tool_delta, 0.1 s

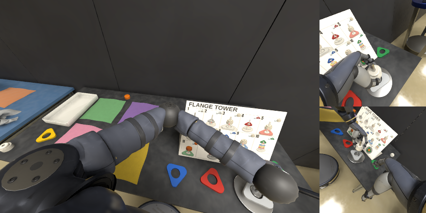R 565 364 -72, -17 98 -6, -24 1 97, 96, tips 16 -12 123, 24 105 124, 7 106 125, -10 41 66, -22 39 59. L 391 459 93, 34 91 -25, -58 -1 -82, 42, tips 15 -16 124, 24 -73 125, 6 -74 125, -10 -43 55, -22 -41 51. Base. Head 30 42. Camera 587, 0 67 74, 100 0 0

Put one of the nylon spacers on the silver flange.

R500500500t500500500i500500500m500500499r500500500l500500500 L497500505500500500486t501481496i499509498m500509497r500500500l501501501 B500500500
